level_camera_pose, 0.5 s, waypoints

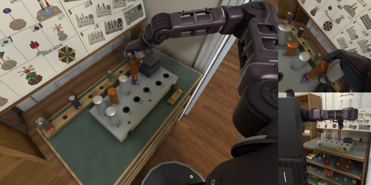R -25 424 441, 0 100 -1, -90 0 43, 31, tips 13 17 104, 20 60 106, 5 60 105, -8 35 47, -18 35 42. Base. Camera 614, -1 83 56, 100 1 0
R494606360500600499410500543031t500500500i500500500m500500500r500500500l500500500 B500500500

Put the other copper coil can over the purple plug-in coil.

R494615360499600499410499543017t501515497i499492498m500492498r500499501
